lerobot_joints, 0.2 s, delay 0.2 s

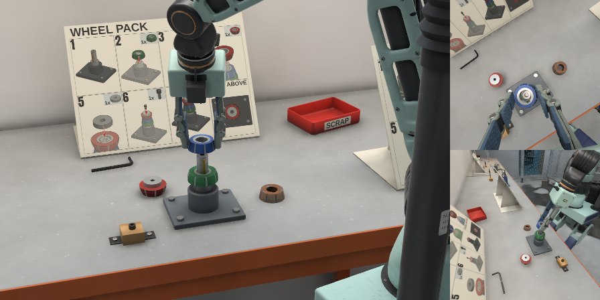R joints -49 13 -25 107 -15 50 65, 496 150 162, 30 -18 -94, -50 -86 0, 47. Torso joints 305. Camera -646 710 734, 80 -43 -43, -47 -88 -1
{"j1.pos": -49.2, "j2.pos": 13.0, "j3.pos": -24.7, "j4.pos": 107.3, "j5.pos": -15.3, "j6.pos": 50.1, "j7.pos": 64.5, "grip.pos": 34, "t1.pos": 305.2}

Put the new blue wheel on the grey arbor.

{"j1.pos": -49.1, "j2.pos": 13.0, "j3.pos": -24.6, "j4.pos": 107.7, "j5.pos": -15.1, "j6.pos": 49.5, "j7.pos": 64.4, "grip.pos": 27, "t1.pos": 305.2}
